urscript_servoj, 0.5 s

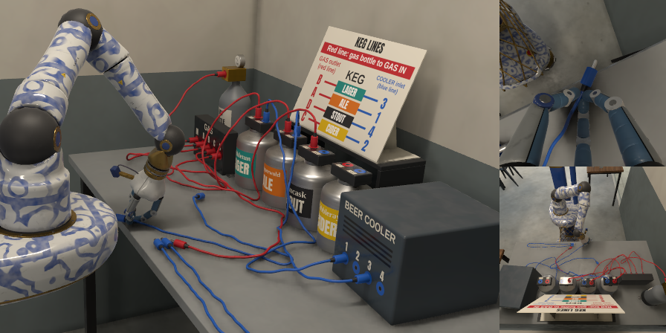R joints -63 57 -40 115 80 59 -73, 349 279 778, -26 32 -91, 78 62 0, 3, tips 0 -13 147, 5 5 147, -6 5 146. Torso joints 543. Base. Camera -122 -1206 1478, 45 83 -33, 89 -46 6
servoj([-1.0926, 0.9992, -0.7020, 2.0108, 1.4046, 1.0231, -1.2733])
rq_move(250)
set_thumb([0.000, -0.013, 0.147])
set_index([0.005, 0.005, 0.147])
set_middle([-0.006, 0.005, 0.146])
set_torso([0.543])
set_base([0.000, 0.000, 0.0000])

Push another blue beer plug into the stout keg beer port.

servoj([-1.1459, 0.8554, -0.8197, 2.0456, 1.2610, 1.0904, -1.1783])
rq_move(255)
set_thumb([0.000, -0.005, 0.144])
set_index([-0.003, -0.002, 0.142])
set_middle([0.000, 0.000, 0.142])
set_base([0.000, 0.000, -0.0001])
